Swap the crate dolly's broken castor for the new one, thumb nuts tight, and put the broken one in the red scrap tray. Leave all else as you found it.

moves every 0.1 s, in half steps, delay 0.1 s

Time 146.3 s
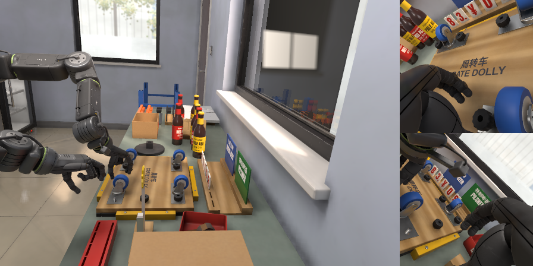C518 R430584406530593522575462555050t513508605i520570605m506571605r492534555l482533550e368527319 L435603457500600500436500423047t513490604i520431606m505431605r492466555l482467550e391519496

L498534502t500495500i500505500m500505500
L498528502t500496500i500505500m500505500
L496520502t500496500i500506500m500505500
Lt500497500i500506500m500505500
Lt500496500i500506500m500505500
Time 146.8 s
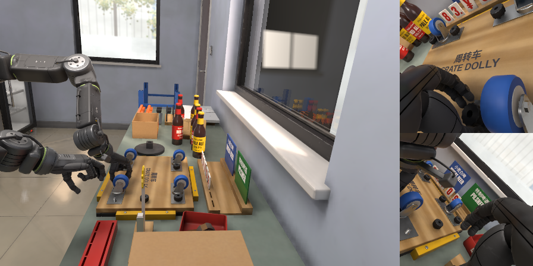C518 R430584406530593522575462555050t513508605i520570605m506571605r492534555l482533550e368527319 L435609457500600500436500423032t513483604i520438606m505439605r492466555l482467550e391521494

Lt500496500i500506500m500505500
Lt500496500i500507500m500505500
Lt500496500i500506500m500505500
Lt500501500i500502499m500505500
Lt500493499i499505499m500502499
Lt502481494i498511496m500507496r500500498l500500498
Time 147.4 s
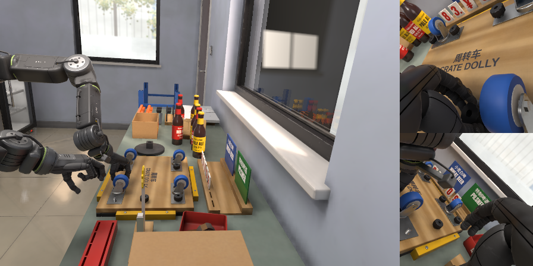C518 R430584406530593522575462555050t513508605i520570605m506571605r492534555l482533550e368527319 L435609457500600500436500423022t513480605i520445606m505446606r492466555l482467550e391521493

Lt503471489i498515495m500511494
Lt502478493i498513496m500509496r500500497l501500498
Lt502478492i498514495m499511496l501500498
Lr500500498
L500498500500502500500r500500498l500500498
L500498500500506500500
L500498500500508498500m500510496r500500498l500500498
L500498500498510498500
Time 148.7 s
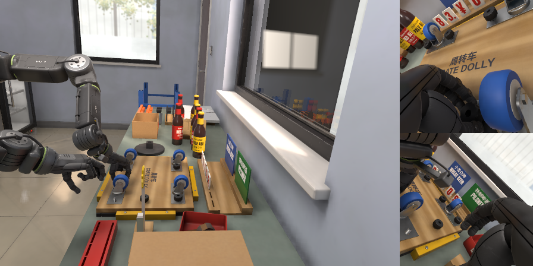C518 R430584406530593522575462555050t513508605i520570605m506571605r492534555l482533550e368527319 L436609457500600500430500429018t513478604i520447606m504447605r492465548l482466544e391521495

L500498500500514500500
L500498500500514500500t502469487
L500498500500512498500
L500498500500512498500
L500498498500514500500
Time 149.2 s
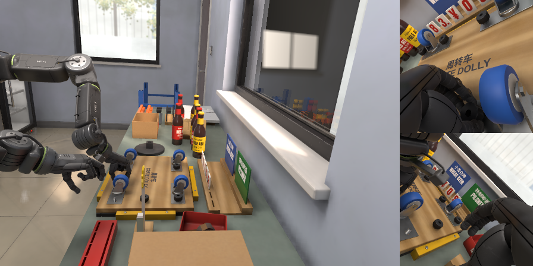C518 R430584406530593522575462555050t513508605i520570605m506571605r492534555l482533550e368527319 L435609457500600500424500435018t515477604i520447606m503447605r491465547l482465543e391521497

L500498498500514500500
L500498498498514500500
L500498498498514500500t499469487m501513494r500499499
L500498498500514500500e499506512
hold
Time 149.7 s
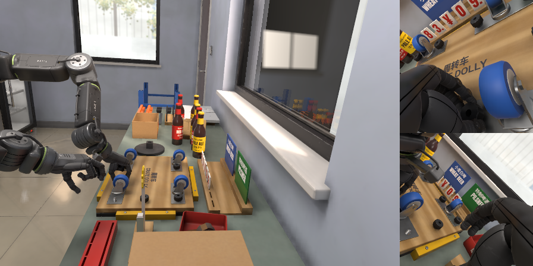C518 R430584406530593522575462555050t513508605i520570605m506571605r492534555l482533550e368527319 L435609457500600500418500442018t516477604i520446606m503448605r491464547l482465543e390520499

Lt497469487
hold
hold
L500498498498506498500
L498498498498510498500t495469487e499508512
L498498498500512500500e497514518
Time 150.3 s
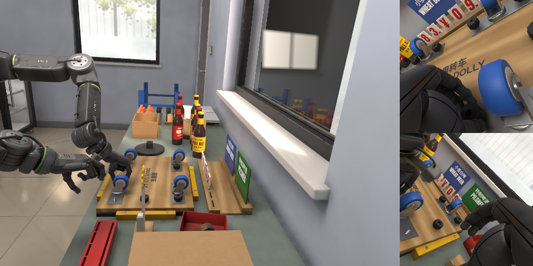C518 R430584406530593522575462555050t513508605i520570605m506571605r492534555l482533550e368527319 L435609457500600500416500445017t516477604i520446606m503448605r491464547l482465543e390521500

L500498498500512500500
L500498498500512500500
L498498498500512500500t494469486
L498498498500510500500
hold
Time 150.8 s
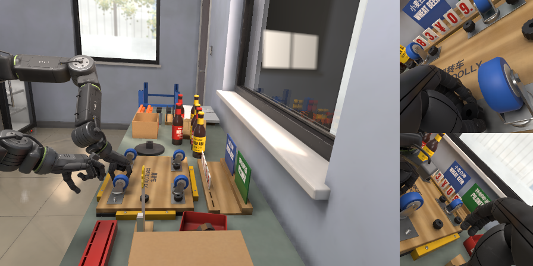C518 R430584406530593522575462555050t513508605i520570605m506571605r492534555l482533550e368527319 L435609457500600500413500451018t516477604i520446606m503448605r491464547l482465543e390522503

Lt492469486
hold
hold
L500498498500508498500e501508510
L500498498500512498500t491469486e495514518
L500498498500514500500
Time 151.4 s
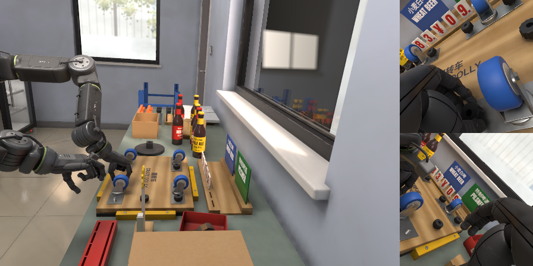C518 R430584406530593522575462555050t513508605i520570605m506571605r492534555l482533550e368527319 L435609457500600500412500453018t516477604i520446606m503448605r491464547l482465543e390523504

L498498500500514500500t490470486m502514493e495516520
Li497515494
hold
hold
Lm498515493
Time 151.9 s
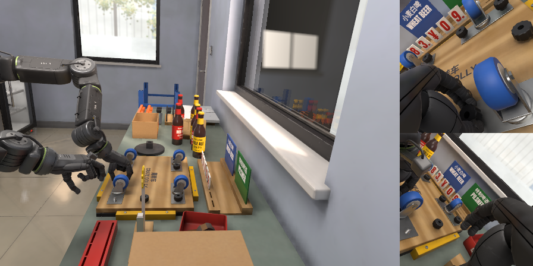C518 R430584406530593522575462555050t513508605i520570605m506571605r492534555l482533550e368527319 L436609456500600500409500459018t514477604i519448605m507445605r491464547l482465543e389525506

hold
hold
Lt496478491i499511496m499512495
Lt498492498i500504499m500504499
Lt500501500i500499500m501500500
Lt499501500i500499500m500499500
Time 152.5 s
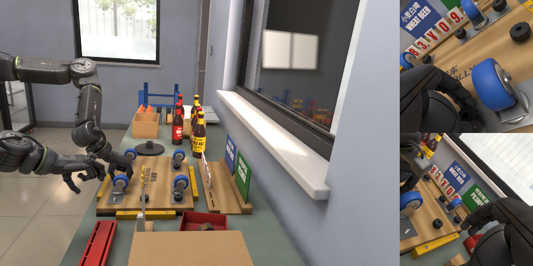C518 R430584405530593522575462555050t513508605i520570605m506571605r492534555l482533550e368527319 L436609456500600500408500460018t513477604i519448605m507444606r491464547l482465543e389525507

Lt498502500i499499500m500498500
Li499498500m500498500
Lt498504499i499494499m500495499r500501501l500500501
Lt499510499i500487499m499490499l501502502
Lt500513500i501481499m499488500r500502505l500502504
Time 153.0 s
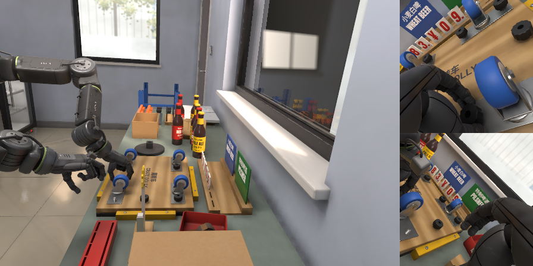C518 R430584406530593522575462555050t513508605i520570605m506571605r492534555l482533550e368527319 L436609457500600500408500460026t512481604i518444606m507441606r491464547l482465543e389525507

Lt501509500i501488500m499492500r500501503l500501503
Li501496500m499496500r500501506l500500502
Ll501500501
Lr500500504l501500501
Lr500500502l500500501
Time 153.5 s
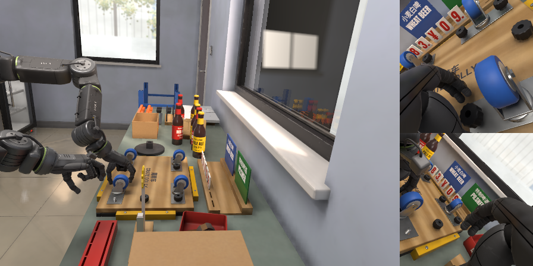C518 R430584406530593522575462555050t513508605i520570605m506571605r492534555l482533550e368527319 L436609457500600500408500460050t513492604i520429605m506429605r492466553l482467547e389525507

R505502508498500502500 L498496502l500500501
R534520534493504510500 L498484502l500500501
R568540564487510521500 L498468502500502500500l500500501
R594554588484514527500e632484624 L498450502502514494500l500500501
R605560601480516531500 L495438508503528488500l500500501
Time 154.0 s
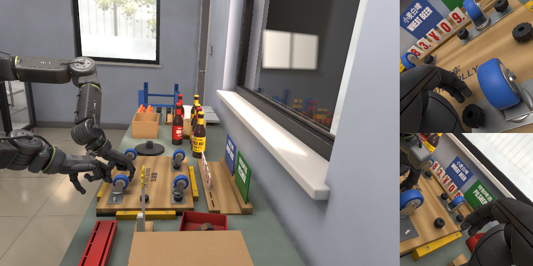C518 R434587409526595519577468554050t513508605i520570605m506571605r492534555l482533550e375527324 L435607457500600500408500460050t513492604i520429605m505429605r492466555l482467548e389524508

R609562605480516531500 L482434525503542480500
R607560601480516529500 L469438544500552476500l501500501
R594550592482516525500 L458444561498560472500e442474622
R577540577485512521500 L450450569498562472500e419504646
R550524553491508513500 L449454573498562470500e400520653
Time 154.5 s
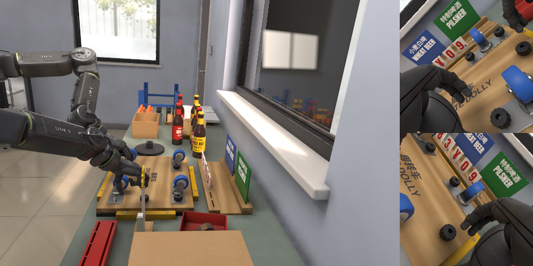C518 R455600428506600504587493549050t513508605i520570605m506571605r492534555l482533550e398524356 L433595462513599500402513487050t513492604i520429605m505429605r492466555l482467550e383515521

L449454575496562470500e379526650
L449454577498562470500e365526637
L451456573498560472500
L461468553499544478500
hold
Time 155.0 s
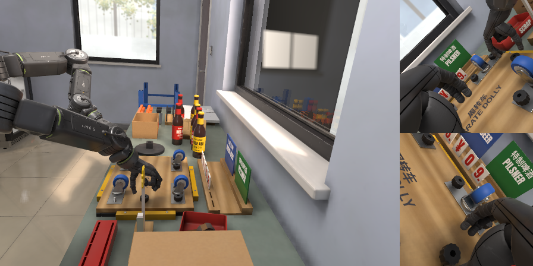C518 R461603434500600500589500546050t513508605i520570605m506571605r492534555l482533550e402525368 L424586477531595489410533528050t513492604i520429605m505429605r492466556l482467550e360519550

L491494513
hold
hold
hold
hold
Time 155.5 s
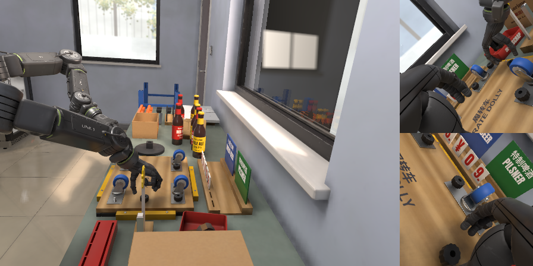C518 R461603434500600500589500546050t513508605i520570605m506571605r492534555l482533550e402525368 L421584481534593485415538537050t513492604i520429605m505429605r492466556l482467550e352520555

hold
R498498498 L498500496
R498498496
hold
L498498496
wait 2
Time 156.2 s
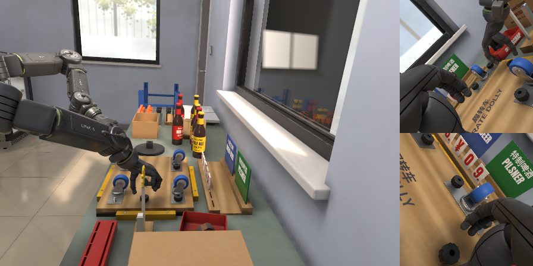C518 R461603434500600500589500546050t513508605i520570605m506571605r492534555l482533550e402525368 L421584480534593485415538537050t513492604i520429605m505429605r492466556l482467550e352520555

hold
R498512498t500502500i500497500m500497500
R498524498t500505500i500495500m500495500
R498534498m500495500
R498534498t500504500i500495500m500495500
R496528498t500504500i500495500m500495500
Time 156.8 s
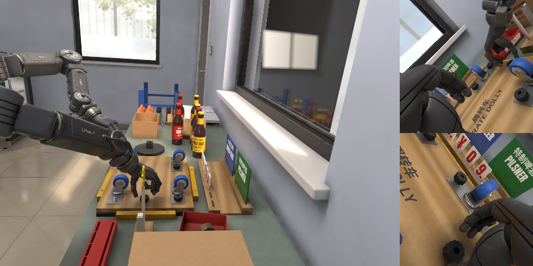C518 R461607434500600500589500546041t513512605i520566605m506566605r492534555l482533550e402527369 L421584480534593485415538537050t513492604i520429605m505429605r492466556l482467550e352520555

R498518498t500504500i500495500m500495500
Rt500504500i500494500m500495500
Rt500504500i500494500m500495500
Rt500505500i500494500m500495500
Rt500505500i500494500m500495500
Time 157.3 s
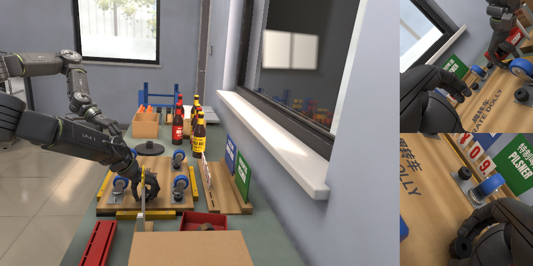C518 R461610434500600500589500546028t513517605i520557606m505559605r492534555l482533550e402530369 L421584480534593485415538537050t513492604i520429605m505429605r492466556l482467550e352520555

Rt500505500i500494500m500495500
R496494498t500503500i500494500m500494500
R490474497t500505499i499497499m500498499e500476494
R480454495500498500500t501514496i499495497m500495497r500500499l501501498e499464484
R455456493500492500500t502522493i498492497m499493496r500500497
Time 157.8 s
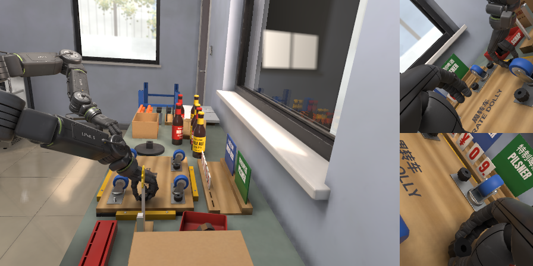C518 R461608434500600500589500546021t513519605i520552606m506554606r492534555l482533550e402529369 L421584480534593485415538537050t513492604i520429605m505429605r492466556l482467550e352520555

R433470492500486500500t502523493i498490497m499491496
R417486489500484500500i498489497m499490496l500500498
R409496490500482500500i498488496m500489496r500500498l500500498
R411504490500482502500r500500498
R419510491500484502500r500500498l500500498e488500465
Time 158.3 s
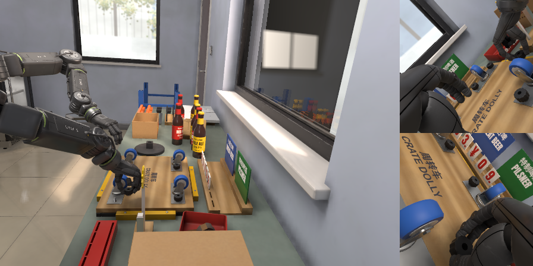C518 R447604432501600500584499554019t513522604i520553606m505554605r492534552l482533547e399524360 L421584480534593485415538537050t513492604i520429605m505429605r492466556l482467550e352520555

R441510494
Rr500500498l500501498
hold
hold
Rr500501499l500501498
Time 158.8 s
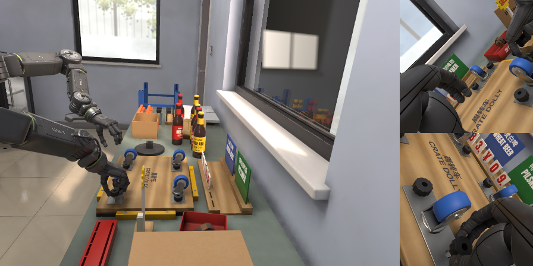C518 R438605431500600500581500558019t513522604i520553606m505554605r492534549l482534544e398524355 L421584480534593485415538537050t513492604i520429605m505429605r492466556l482467550e352520555

R498498498
hold
R498502498
R498506498r500501499
R498512500
R498516500
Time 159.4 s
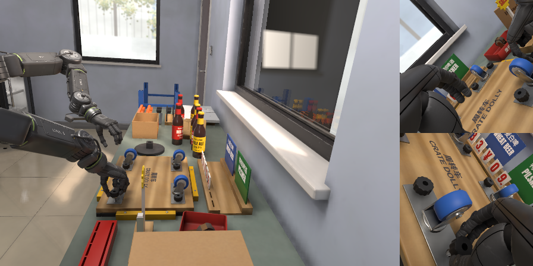C518 R438606431500600500581500558019t513522604i520553606m505554605r492535548l482535543e398525355 L421584480534593485415538537050t513492604i520429605m505429605r492466556l482467550e352520555

R498516500
R498512498
hold
R498502498500504500500
R498500498500528500500
